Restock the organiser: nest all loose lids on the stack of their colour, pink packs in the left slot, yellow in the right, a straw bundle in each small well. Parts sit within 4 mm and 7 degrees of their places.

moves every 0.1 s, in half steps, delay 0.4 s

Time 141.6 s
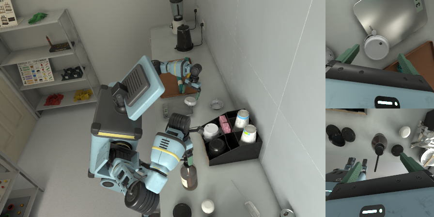C545 R496721392501600500542499409110e458692331 L511778556473595486423487563110e452728588

L500538500500504498500
L500532500
L500526502
L500518500
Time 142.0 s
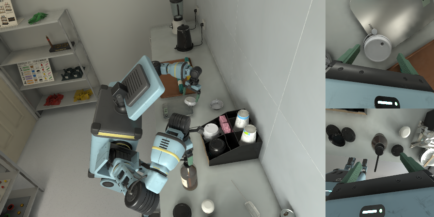C545 R496721392501600500542499409110e458692331 L512784556474596488425488565106e452730588

L500510500
hold
hold
L500500500500500500497
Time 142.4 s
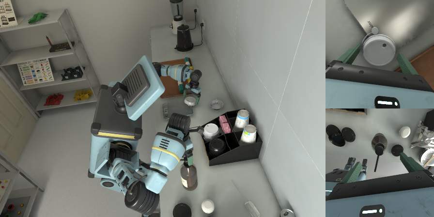C545 R496721392501600500542499409110e458692331 L512791556475596488426488566106e452733588

L500500500500500500496
hold
L500500500500500500497
hold
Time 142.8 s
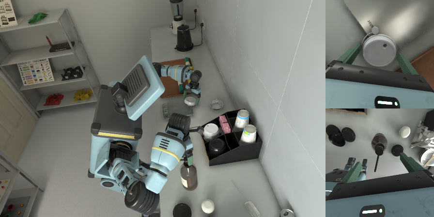C545 R496721392501600500542499409110e458692331 L512791556475596488426489566106e452734588

L500500500500500500497
hold
hold
hold
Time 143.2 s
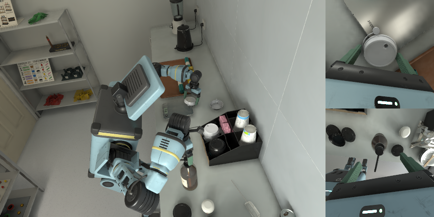C545 R496721392501600500542499409110e458692331 L512791556475596488426489566099e452734588

L500500500500500500497
L500500500500500500496
hold
hold
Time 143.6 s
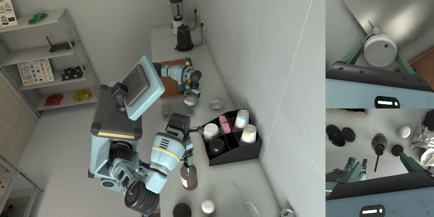C545 R496721392501600500542499409110e458692331 L512791556475596488426489566096e452734588

hold
hold
hold
hold
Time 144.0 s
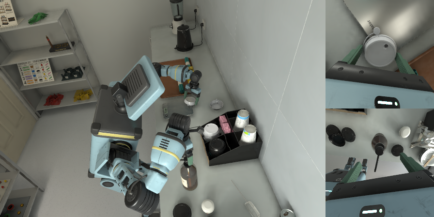C545 R496721392501600500542499409110e458692331 L512791556475596488426489566093e452734588

hold
hold
hold
hold
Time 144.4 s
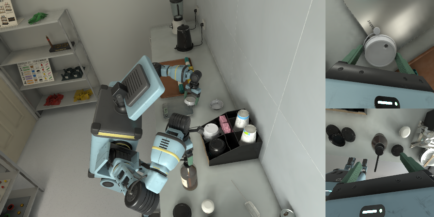C545 R496721392501600500542499409110e458692331 L512791556475596488426488566092e452734588

hold
hold
hold
L500492500
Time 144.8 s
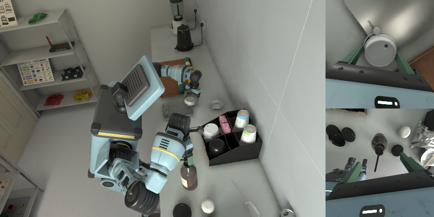C545 R496721392501600500542499409110e458692331 L512791556475596488426488566092e452734588

L500482498
L503468486498506498500
L509460469497514494500
L518454444497524492500e524478484
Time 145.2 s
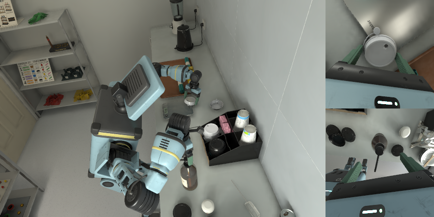C545 R496721392501600500542499409110e458692331 L512791556475596488426488566092e452734588

L524454422495532489500e537476474
L530456403495542487500
L534458391496546485500
L534460385496548485500
